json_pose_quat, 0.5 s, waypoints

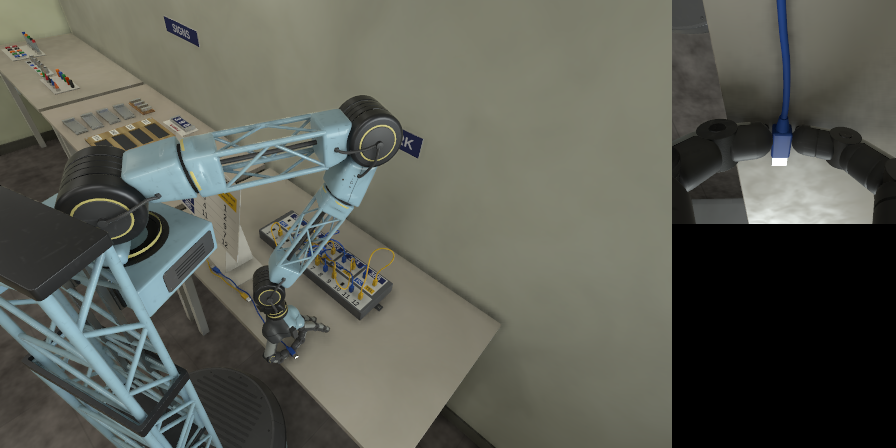R 217 -269 4, -3 -23 -97, 94 -35 5, 13, tips 0 -20 157, 30 119 162, 0 15 160, -30 120 161. Base. Camera -250 -558 1050, 68 26 -69, 41 -91 6
{"arm": {"position": [0.217, -0.269, 0.004], "rotation": [0.085, 0.817, 0.565, -0.079], "gripper": 0.013, "thumb": [0.000, -0.020, 0.157], "index": [0.030, 0.119, 0.162], "middle": [0.000, 0.015, 0.160], "ring": [-0.030, 0.120, 0.161]}, "base": [0.000, 0.000, 0.000]}

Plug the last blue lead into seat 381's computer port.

{"arm": {"position": [0.217, -0.272, 0.004], "rotation": [0.218, 0.788, 0.526, -0.233], "gripper": 0.012, "thumb": [0.000, -0.021, 0.157], "index": [0.030, 0.122, 0.159], "ring": [-0.030, 0.120, 0.160]}}
